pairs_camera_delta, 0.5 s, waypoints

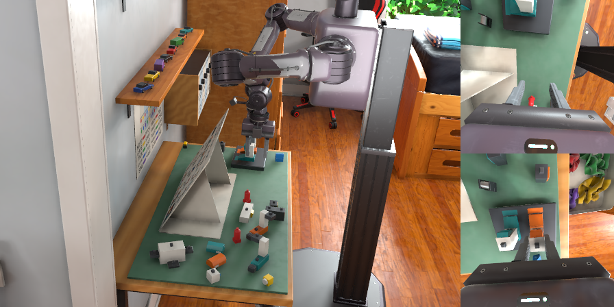R 90 -61 2070, -4 89 45, 15 -44 89, 27. L 93 -2 1840, -4 90 44, 99 10 -11, 51. Base. Camera 954, 4 -89 -45

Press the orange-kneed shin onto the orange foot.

R: position x=-1 y=+19 z=+8 rotation rx=-0.1 ry=+0.0 rz=+0.0 grip=-5 | L: position x=+0 y=+0 z=+0 | base forward=+0 left=+0 turn_left=+0.0
